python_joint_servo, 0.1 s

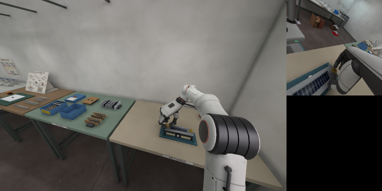R joints 4 25 78 -6 119 -160, 574 80 64, -2 4 -100, -40 92 4, 11, tips 24 42 155, 25 86 157, 9 62 106, -14 57 94, -30 55 85. Torso joints 279. Base. Camera 32 171 576, 88 14 -45, 15 -99 0
arm.servo_j([0.074, 0.431, 1.367, -0.105, 2.082, -2.797])
arm.gripper.move(0.011)
arm.move_thumb(0.024, 0.042, 0.155)
arm.move_index(0.025, 0.086, 0.157)
arm.move_middle(0.009, 0.062, 0.106)
arm.move_ring(-0.014, 0.057, 0.094)
arm.move_little(-0.030, 0.055, 0.085)
torso.move(0.279)
base.move(0.000, 0.000, 0.000)

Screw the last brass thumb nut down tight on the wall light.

arm.servo_j([0.075, 0.432, 1.367, -0.105, 2.082, -2.798])
arm.gripper.move(0.004)
arm.move_thumb(0.025, 0.047, 0.154)
arm.move_index(0.026, 0.084, 0.155)
arm.move_middle(0.009, 0.061, 0.101)
arm.move_ring(-0.014, 0.057, 0.090)
arm.move_little(-0.029, 0.056, 0.080)
